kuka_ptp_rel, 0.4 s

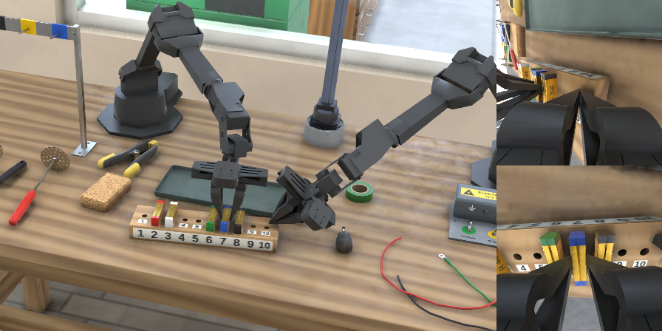R joints 42 39 63 -8 69 35, 492 -115 57, 19 0 -98, -15 99 -3, 15. L joints 42 42 71 46 39 22, 462 -23 44, 9 -69 -71, -12 70 -70, 0. Camera 1837 246 998, -84 -20 -51, -26 97 4

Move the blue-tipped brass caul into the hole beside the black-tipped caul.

R: PTP_REL {A1 0.09, A2 0.17, A3 0.26, A4 -0.31, A5 -0.40, A6 0.28}
R: GRIP(29.9)
